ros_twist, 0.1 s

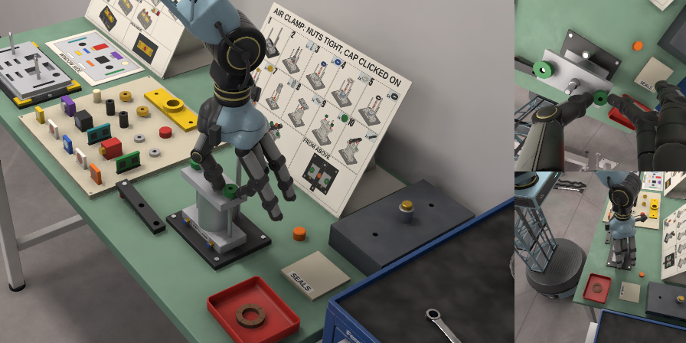R 624 -244 154, 0 0 -100, 44 -90 0, 22, tips 0 -24 175, 30 100 174, 0 22 177, -30 103 174. Base. Camera -7 -1116 981, 50 63 -60, 80 -60 4

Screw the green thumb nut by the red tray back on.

twist: {linear: {x: 0.000, y: 0.000, z: 0.000}, angular: {x: -0.02, y: 0.03, z: 1.75}}
gripper: {position: 0.023}
thumb: {thumb_x: 0.000, thumb_y: 0.000, thumb_z: 0.000}
index: {index_x: 0.000, index_y: 0.000, index_z: 0.000}
middle: {middle_x: 0.000, middle_y: 0.000, middle_z: 0.000}
ring: {ring_x: 0.000, ring_y: 0.000, ring_z: 0.000}
cmd_vel: {linear: {x: 0.000, y: 0.000}, angular: {z: 0.00}}
